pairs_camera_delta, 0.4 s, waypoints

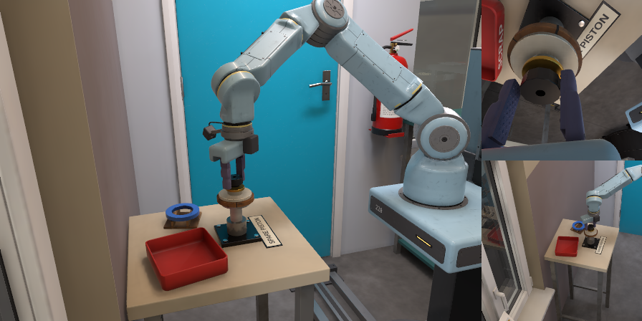R -4 34 856, 4 95 31, 53 -28 80, 43. Camera 442, -4 -95 -32

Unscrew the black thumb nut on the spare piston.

position x=+8 y=+3 z=-11 rotation rx=+1.7 ry=+41.9 rz=+14.0
